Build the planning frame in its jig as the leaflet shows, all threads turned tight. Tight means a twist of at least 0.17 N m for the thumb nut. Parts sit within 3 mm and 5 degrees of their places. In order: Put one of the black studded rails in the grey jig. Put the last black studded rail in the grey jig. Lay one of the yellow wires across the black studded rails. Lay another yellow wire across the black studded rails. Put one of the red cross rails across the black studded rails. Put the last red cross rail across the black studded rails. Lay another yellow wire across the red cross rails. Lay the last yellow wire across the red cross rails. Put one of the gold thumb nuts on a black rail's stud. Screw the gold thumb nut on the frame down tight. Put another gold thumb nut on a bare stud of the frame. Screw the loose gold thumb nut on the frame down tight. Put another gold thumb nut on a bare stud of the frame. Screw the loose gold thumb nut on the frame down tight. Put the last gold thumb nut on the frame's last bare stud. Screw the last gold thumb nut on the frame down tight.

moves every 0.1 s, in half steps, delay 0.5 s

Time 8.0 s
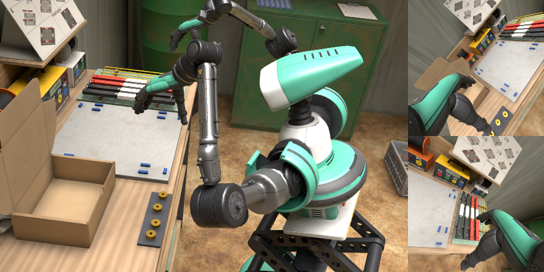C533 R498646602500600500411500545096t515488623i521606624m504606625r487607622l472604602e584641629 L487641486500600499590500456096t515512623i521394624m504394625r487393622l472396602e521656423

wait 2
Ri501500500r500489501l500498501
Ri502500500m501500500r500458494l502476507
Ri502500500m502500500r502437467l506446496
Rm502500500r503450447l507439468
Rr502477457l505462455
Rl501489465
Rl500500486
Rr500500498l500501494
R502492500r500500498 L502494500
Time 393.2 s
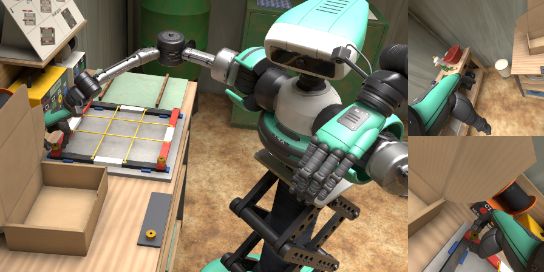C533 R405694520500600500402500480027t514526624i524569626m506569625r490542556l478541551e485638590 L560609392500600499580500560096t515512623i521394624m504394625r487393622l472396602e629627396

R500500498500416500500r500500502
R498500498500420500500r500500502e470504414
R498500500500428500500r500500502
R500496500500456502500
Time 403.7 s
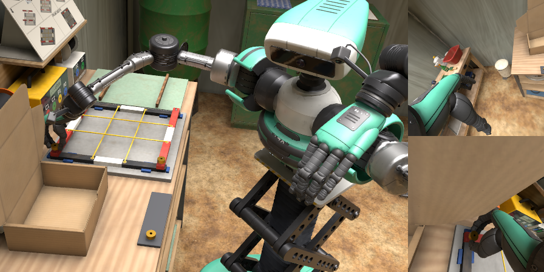C533 R404694520499600499410500543020t514529624i524565626m507564626r490541557l478540552e480637577 L559609392500600499580500560096t515512623i521394624m504394625r487393622l472396602e629627396

R500500504498406500500t500499501l500500503e521504541
R498500504498410500500r499501503l500500502
R498498502498414502500m500499500r500500502l500500502
R498498500498416500500r500500502
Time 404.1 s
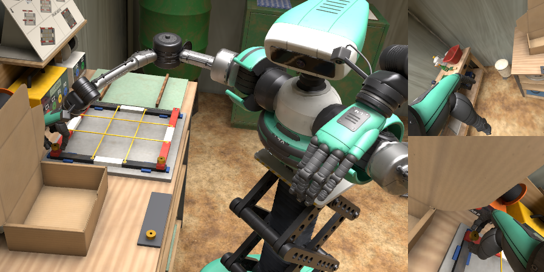C533 R404694519500600500400500508029t515525624i524569626m507570625r490540559l479539554e482638583 L559609392500600499580500560096t515512623i521394624m504394625r487393622l472396602e629627396

R498500502498414500500l500500501
R498500502500412500500
R500500500500416500500
R500498498500420500500
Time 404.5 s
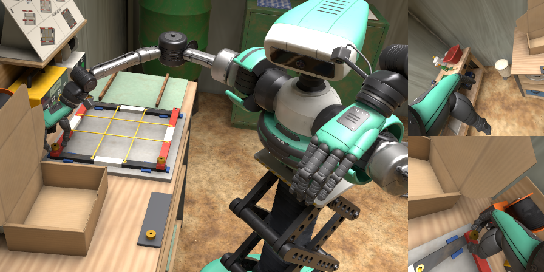C533 R404694520500600500419500442030t515524625i524569626m507570625r490540564l479539558e486640592 L560609392500600499580500560096t515512623i521394624m504394625r487393622l472396602e628627395

R500498500500428500500
R500500500500456500500
R500500500
R500500502500498500500
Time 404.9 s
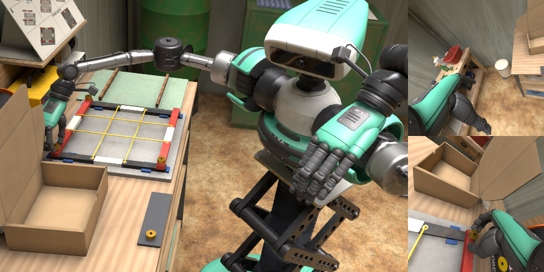C533 R404694520500600500469500405030t515524625i524569626m507569625r490540566l478539559e483642586 L560609392500600499580500560096t515512623i521394624m504394625r487393622l472396602e628627395

hold
hold
R500500500502502500500t500505500i500497500m500497500
R500500500500506500500t500507500i500494500m500495500e503492512
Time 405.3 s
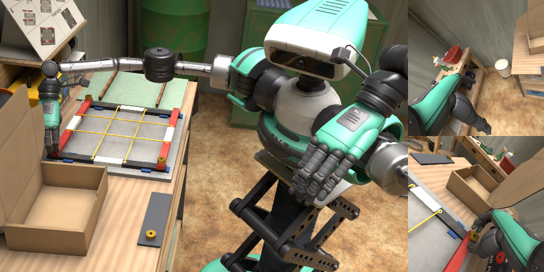C533 R404694520500600499510499401030t515524625i524569626m507569625r490540566l478539559e477644569 L559609392500600499580500560096t515512623i521394624m504394625r487393622l472396602e628627395

R500498500500510502500m500495500
R500498502500520502500t500504500i500495500m500495500
R500500502500548500500t501508498i499497499m500498499r500500499
R500500502500574500500t502514496i499495498m499496498r500500497l501500497
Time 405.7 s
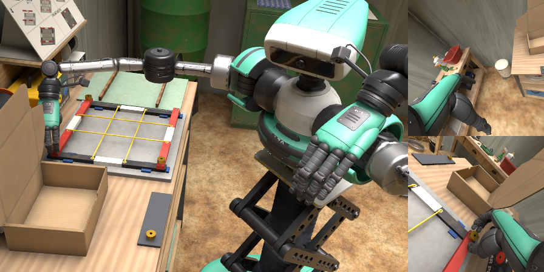C533 R404694520500600499511499401030t515524625i524569626m507569625r490540566l478539559e477644568 L559609392500600499580500560096t515512623i521394624m504394625r487393622l472396602e628627395

R502500502500586500500t502512496
R502498500500586500500t501513496i499492498m500493498r500500497
R502498498498582500500t501514496i499490498m500491497r500500497l501501498
R502498498498582500500t502516495i498490497l501501498e514484525
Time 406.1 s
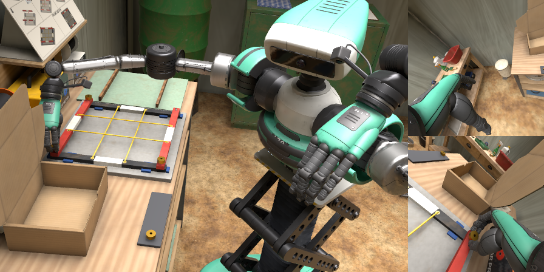C533 R404694520499600500498500400019t515530625i524563626m507564626r490540566l478539559e478643573 L560609392500600499580500560096t515512623i521394624m504394625r487393622l472396602e628627396

R502500498500582500500t503515496i498492498r500500497l500500498
R500498498500584500500t503512497i498494498m500494498r500500497l500500498
R500498500500594500500t504510497i499495498m500495498l500500498
R500500498500604500500t503507498i499496499m500496499r500501498l500501498e479486455
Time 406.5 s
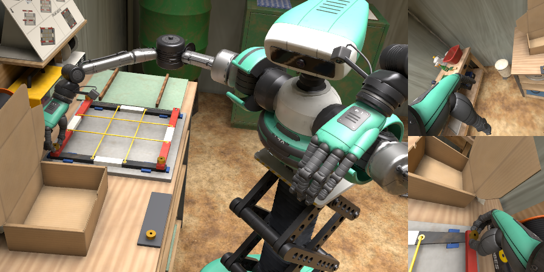C533 R404694520500600500440500420017t514532624i524563625m506564625r490540563l479539556e484641589 L560609392500600499580500560096t515512623i521394624m504394625r487393622l472396602e628627396

R500498498502610500500t503506498i499496499m500497499
R500498498502604500500m500496498r499501499l500501499
R500498498502566500500t502508498i499495499r499501499
Rt502510497i499495498m500495498
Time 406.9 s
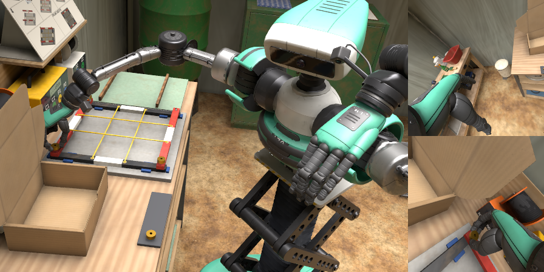C533 R405694520500600499405500470016t514532624i524563625m506564625r491540559l479540553e486639591 L559609392500600499580500560096t515512623i521394624m504394625r487393622l472396602e628627395

Rt503513497i499494498m500493498r500501499l500501499
Rr500501499
R502498500500502500500t503514496i499493498m500493497
Rt502513496r500501499
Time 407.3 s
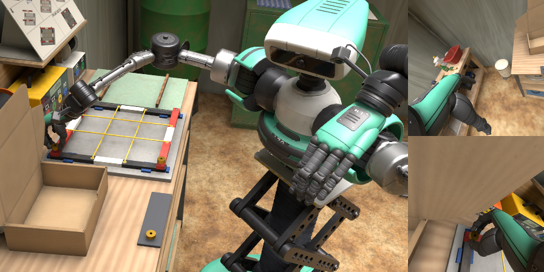C533 R404694519499600499409500542017t514531624i524563625m506564625r490541558l479541552e480637579 L559609392500600499580500560096t515512623i521394624m504394625r487393622l472396602e628627396

R500498500t501507498i499497499m500496499
R500498500500496500500t500499500i499500500m500500501r500499500
R500498500500494500500t500499500i500501500m500501500r500499501
R500498500500492500500t500498500i500502500m500501500
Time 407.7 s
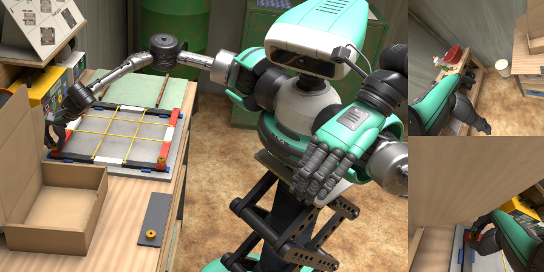C533 R404694519499600499411500546016t515532624i524563625m506564625r490542556l478542551e479637576 L559609392500600499580500560096t515512623i521394624m504394625r487393622l472396602e628627396

R502500500500486500500t500498500i500502500m500502500
R502500502500474500500t500498500i500503500m500503500
R500500502500450500500t500495500i500504500m500506499r500499502l500499503e515498541
R500500502500420498500m500504499r500499506
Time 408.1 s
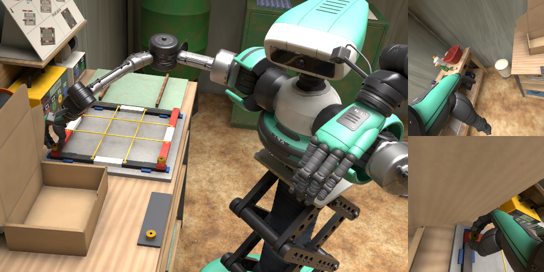C533 R404694519499600499411500545019t514530625i524563625m506565626r490542556l478542551e479637576 L559609392500600499580500560096t515512623i521394624m504394625r487393622l472396602e628627396

R500498504500406498500t501497500m500501500l501498506
R500498504500404500500i500501500l500499503
R500500502498408502500r500500502l500500503
R498498502498412500500r500500502l500500502
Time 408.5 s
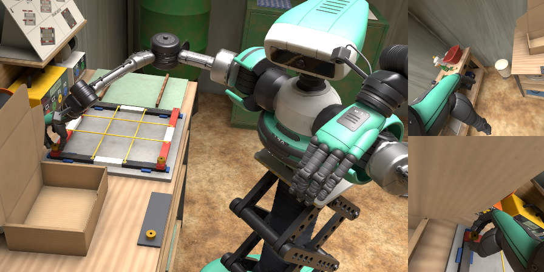C533 R404694519499600500405500530024t514528625i524566625m506568626r490542557l478542551e480637579 L559609392500600499580500560096t515512623i521394624m504394625r487393622l472396602e628627396

R498500502498414500500r500500502
R500500500498416500500r500500502e489506481
R498498500498416500500l500500501
R498496500498416500500
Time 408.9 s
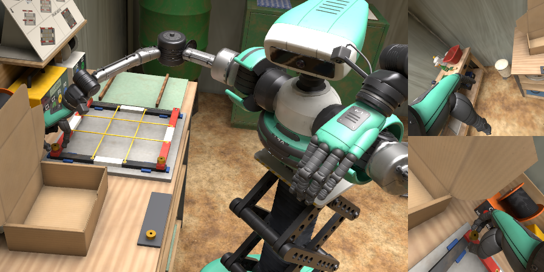C533 R405694520500600501407500463030t515524625i524569625m506570625r490541563l478540556e485639590 L560609392500600499580500560096t515512623i521394624m504394625r487393622l472396602e628627395

R500500500500420500500
R500500500500424502500l501499501
R500500500500438500500
R500500500500466500500
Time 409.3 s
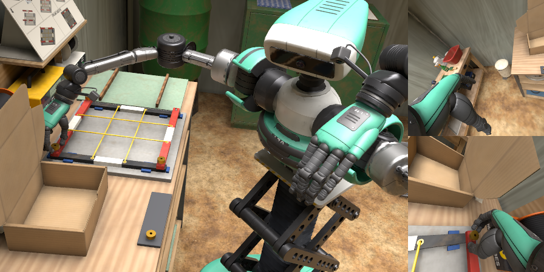C533 R404694520500600500447500415030t515524625i524569625m506570625r490541565l478540558e485641590 L560609392500600499580500560096t515512623i521394624m504394625r487393622l472396602e628627395

hold
hold
hold
hold
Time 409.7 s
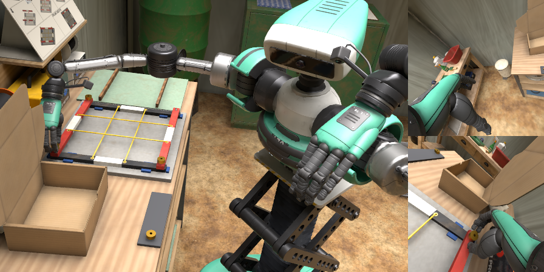C533 R404694520499600499502499400030t515524625i524569625m506570625r490541566l479539559e479643575 L559609392500600499580500560096t515512623i521394624m504394625r487393622l472396602e628627395

R500500500500502500500t500502500i500498500m500498500
R500500500500506500500t500505500i500495500m500495500
R500500500500512500500t500505500i500495500m500495500
R500498502500520500500t500505500i500495500m500495500
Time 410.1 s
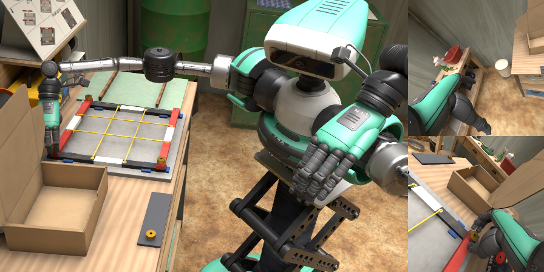C533 R404694520500600499511499401030t515524625i524569625m506570625r490541566l479539560e477644568 L560609392500600499580500560096t515512623i521394624m504394625r487393622l472396602e628627395

R500498502500546500500t500505499i499497499m500497499
R500500500500574500500t501515496i499493498m500494497r500500498l500501498
R502500502500586500500t503524491i498488496m499489495r500500497l500500497
R504498500500586502500l501500497
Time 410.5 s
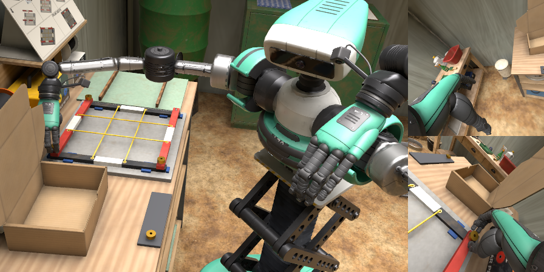C533 R404694520500600499508499400024t515527625i524566625m506566626r490541566l479539560e477644569 L559609392500600499580500560096t515512623i521394624m504394625r487393622l472396602e628627395

R502498498500586502500i498487496r500500497l501500498
R502498498498584500500t504520493r500500497l501501498e514484525
R502498498498584500500t504519493i498488496l500500498
R502498498500586500500t503517494i498489497m500492497r500500497l500500498
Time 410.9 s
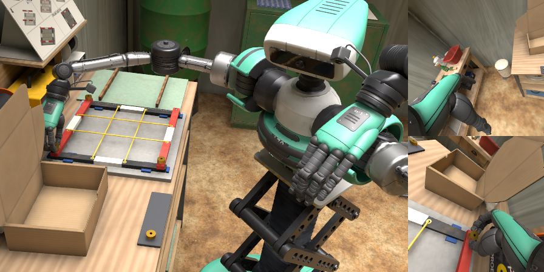C533 R404694520500600500468500405017t514531624i524564625m506563625r490541565l479539559e481643582 L559609392500600499580500560096t515512623i521394624m504394625r487393622l472396602e628627395

R502498496502594500500t503515495i498490497m501493498l500500498
R500498496502602500500t503514496m501494498r500501497l500501498
R500498496502608500500t504513496i499491498l500501498e469486428
R500498496502602500500i499492498
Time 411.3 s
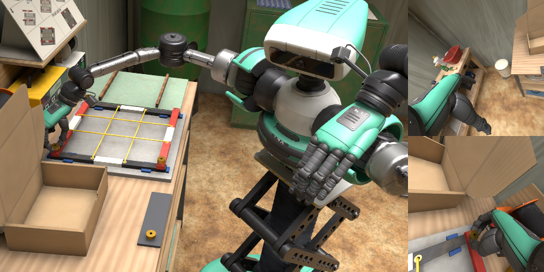C533 R404694520500600499418500443015t514532624i524563625m505562624r490540561l479540555e486641592 L559609392500600499580500560096t515512623i521394624m504394625r487393622l472396602e628627395

R500498498502562502500t504512497i499493498m499495498r499501499l500501499
R500498498502522500500t504511497r499501499l500501499
Rt504510497i499494498m500496498
Rr500501499
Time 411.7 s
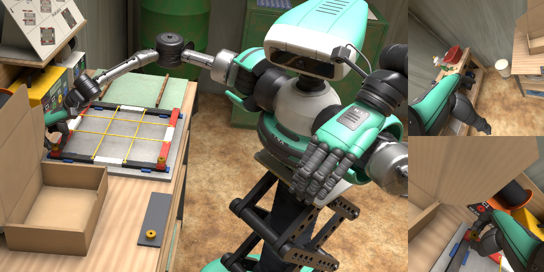C533 R404695520500600499401500510016t514532624i524563625m507563625r490541558l479540553e483639587 L559609392500600499580500560096t515512623i521394624m504394625r487393622l472396602e628627395

Rt503507498i499496499m500498499
R500498498502498500500t501502500i500499500m500499500
R500498498502496500500t500499500i500501500m499501500r500499500
R500498498500494498500t500499500i500501500m500501500
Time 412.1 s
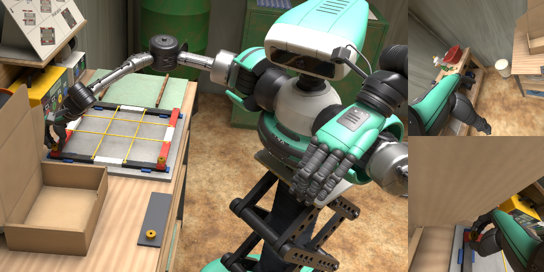C533 R404694520499600499412500547017t514531624i524563625m506562625r490542557l478541551e480638577 L559609392500600499580500560096t515512623i521394624m504394625r487393622l472396602e628627395

R500498498500488498500t500498500i500502500m500502500
R500498500500478500500t500498500i500502500m500502500
R502500502500462500500t500496500i500505500m500505500r500500502l500499501
R502500504500432500500t501496500m500505500r500499504l500499504
R500500504500408500500m500503500l500499503e527506562
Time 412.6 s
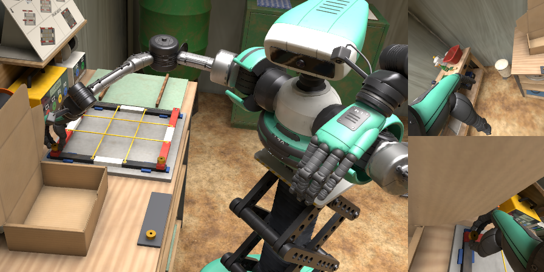C533 R404694520499600500411499545019t514530624i524564626m506563625r490542556l478542551e480638577 L560609392500600499580500560096t515512623i521394624m504394625r487393622l472396602e628627395

R500500504500402500500r500499506l501499505
R500500504500404500500l500500503
R498498502498408500500r500500504l500500503
R498498502498412500500r500500502
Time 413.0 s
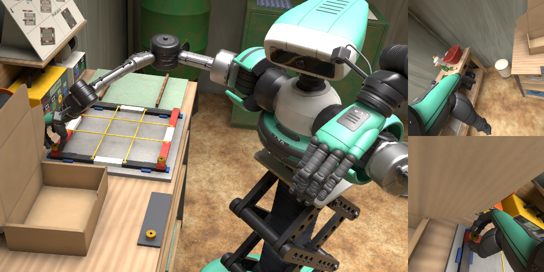C533 R404694519500600500404500529025t514527624i524567626m506566625r490541557l478541551e481638581 L559609392500600499580500560096t515512623i521394624m504394625r487393622l472396602e628627395

R498498502498414500500r500500502
R498500502498414500500l501500501e484504467
R498500500498414500500
R498498500500418500500
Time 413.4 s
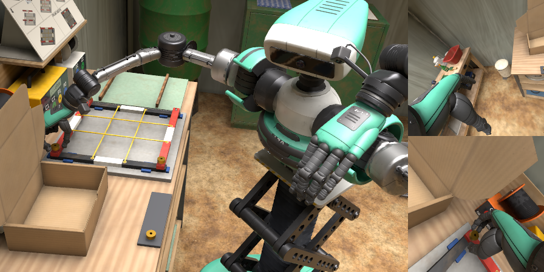C533 R405694520500600501408500461030t515524624i524570626m506570625r490540563l478540557e486640591 L560609392500600499580500560096t515512623i521394624m504394625r487393622l472396602e628627395

R500500500500422500500l500499501
R500500498500432500500
R500500498500462500500
R502500500500488500500
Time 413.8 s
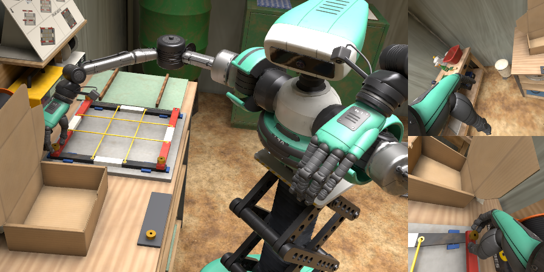C533 R404694520500600500451500413030t515524624i524570626m506570625r490540566l478540558e484642588 L560609392500600499580500560096t515512623i521394624m504394625r487393622l472396602e628627395

hold
hold
hold
R498500500502502500500t500501500i500498500
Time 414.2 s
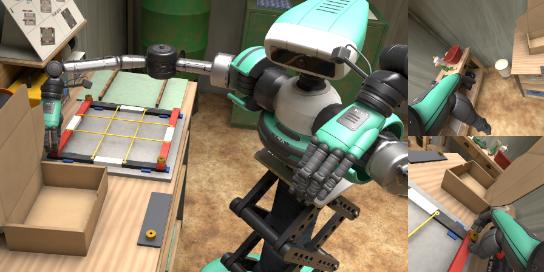C533 R404694520500600499505499400030t515524624i524570626m506570625r490540566l479539559e478644571 L559609392500600499580500560096t515512623i521394624m504394625r487393622l472396602e629627396

R500498500502504500500t500505500i500494500m500495500
R500498500500510500500
R500500502500522502500t500504500i500494500m500495500
R500500502500548502500t500504500m500496500
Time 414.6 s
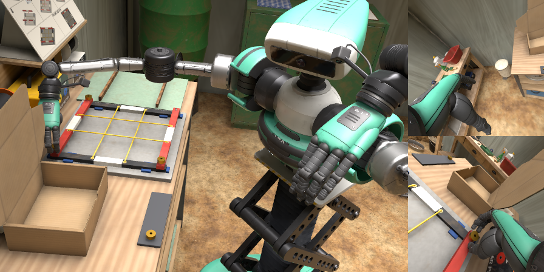C533 R404694520500600499511499401030t515524624i524570626m506570625r490540566l478539559e477644568 L560609392500600499580500560096t515512623i521394624m504394625r487393622l472396602e629627396

R502500502500574500500t501509497i499494498m500496498r500500499e529486592
R502500502500586500500t502521493i498489496m500491496r500500497l501500497
R502500500500584500500t504526489i497485494m500488494
R500498498498582502500t504522492i497487496m500489496r500500497
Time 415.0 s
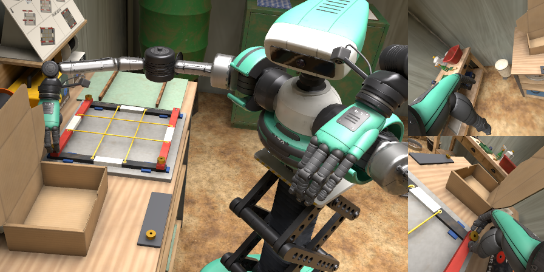C533 R404694520500600499507499400023t515528624i524565626m506566625r490540566l478539559e478644570 L559609392500600499580500560096t515512623i521394624m504394625r487393622l472396602e629627396

R500498498498582502500r500500497l501500498
R502498498498582500500t504521493l501500498
R502498498500586500500t503518494i498488496m500491496r500500497l500500498e498486494
R500498498500594500500t503515495i498490497m500492497r500500497l500500498
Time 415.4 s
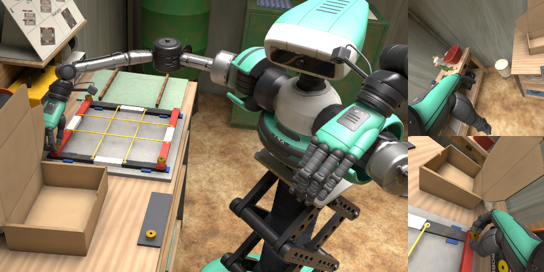C533 R404695520500600501460501408016t514532623i524562625m506563625r490540565l479539559e483642586 L560609392500600499580500560096t515512623i521394624m504394625r487393622l472396602e628627395

R500498498500602500500t503511497i498492498m500494498l500500498
R500498498500608498500t503510497i498493498m500495498r500501498l500501498
R500498498502604500500t503508498i499494498m500496498e468488418
R502498498502568500500t502508498r499501498l500501499
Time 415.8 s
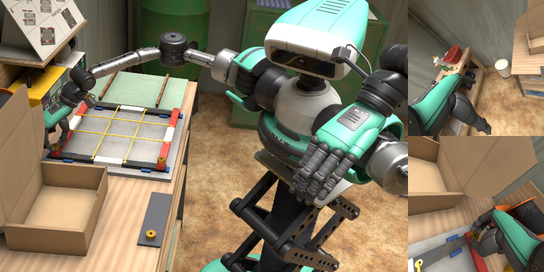C533 R405695520500600500415499448015t514532623i524562626m506563625r490540561l479539555e486640592 L559609392500600499580500560096t515512623i521394624m504394625r487393622l472396602e628627395

Rr499501499l500501499
Rt503509498i498493498m500495498
Ri498494498r500502499l500501499
Rt503507498
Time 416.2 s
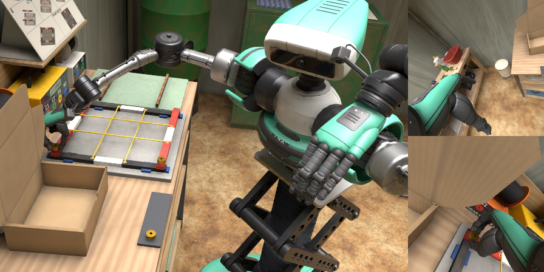C533 R404694520500600498402500518016t514532624i524562626m506563625r491540558l479540553e482638584 L560609392500600499580500560096t515512623i521394624m504394625r487393622l472396602e628627395

Rm500496499
hold
R502496500t502508498m500495498
Rt502511497i498492498m500494498
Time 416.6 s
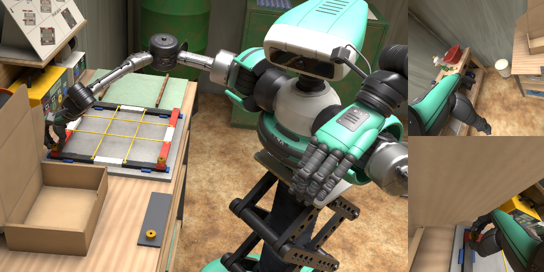C533 R404695519499600499411500546016t514531624i525562626m506563625r490541557l478541552e479637576 L559609392500600499580500560096t515512623i521394624m504394625r487393622l472396602e628627395

Rt502513496i498491497m500493497
Rt502511497m500494498
Rt502508498i499493498m500495498
Rt501504499i499497499m500498499
R502498500500498500500t500501500i500501500m500499500
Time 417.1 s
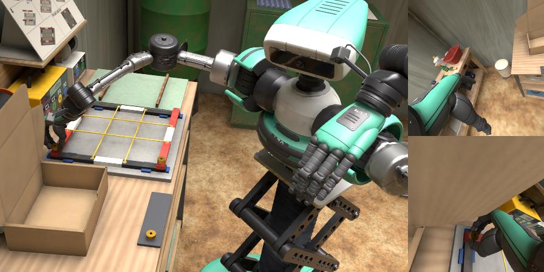C533 R404694519500600499411500546017t515531624i524563626m506563625r490543556l478542551e479637576 L559609392500600499580500560096t515512623i521394624m504394625r487393622l472396602e628627395

R502498500500494500500t500499500m500501500
R502498500500492500500t500498500i500501500m500502500
R502498500500486500500t500498500i500502500m500502500
R502498500500474500500t500497500i499502500m500502500
R500498502500450500500t500496500i499505499m500504499r500500503l500499503
R500500502500420500500t500496500m500504499r500499504
R500500504500406500500i500502500r500497504l501498506e526504558
R500500504498404500500m500500501r500498505
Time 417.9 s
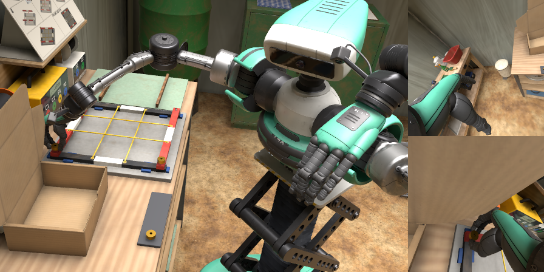C533 R405694519500600499410500543020t515530624i525565626m506565625r490543556l478542551e480637577 L559609392500600499580500560096t515512623i521394624m504394625r487393622l472396602e628627395

R500498502498408500500r500499505l500500503
R500500502498412500500r500500504l500500502
R498500502498414500500l500500502
R498500502498414500500r500500502
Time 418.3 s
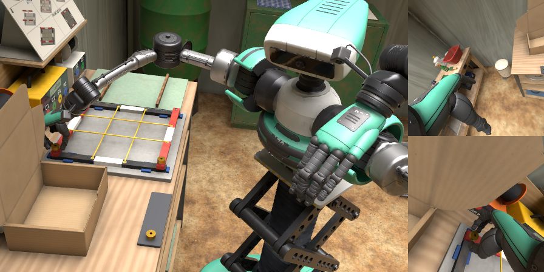C533 R405694519500600500400500507028t514526624i524569625m506569625r490542559l478541553e483638585 L560609392500600499580500560096t515512623i521394624m504394625r487393622l472396602e628627395

R498500500498414500500
R498500500500414500500
R500498500500418500500
R500500500500422500500e469504406
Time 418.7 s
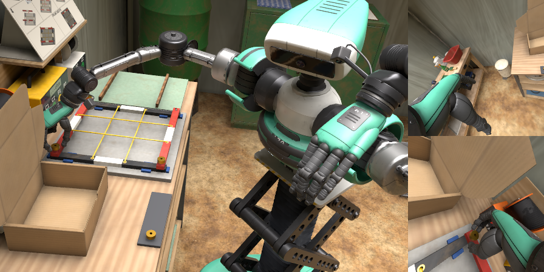C533 R405694520500600500419500442029t514525624i524569626m506570626r490540564l478540558e486640592 L560609392500600499580500560096t515512623i521394624m504394625r487393622l472396602e628627395

R500500500498442500500
R500496500498472502500
hold
R500500502
